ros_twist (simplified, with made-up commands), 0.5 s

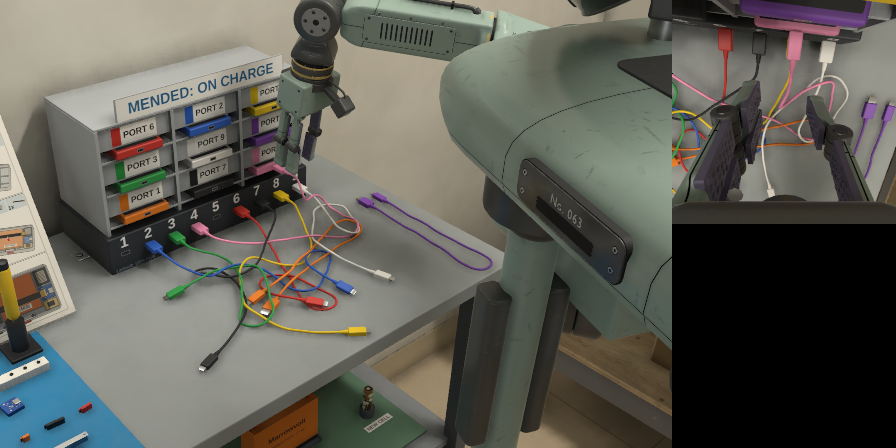R 760 136 135, 16 9 -98, 48 -88 0, 39. Base. Camera -392 490 737, 80 -29 -52, -33 -94 2

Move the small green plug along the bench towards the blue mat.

twist: {linear: {x: -0.118, y: 0.157, z: -0.023}, angular: {x: 0.00, y: -0.01, z: 1.16}}
gripper: {position: 0.046}
cmd_vel: {linear: {x: -0.001, y: 0.000}, angular: {z: -0.001}}
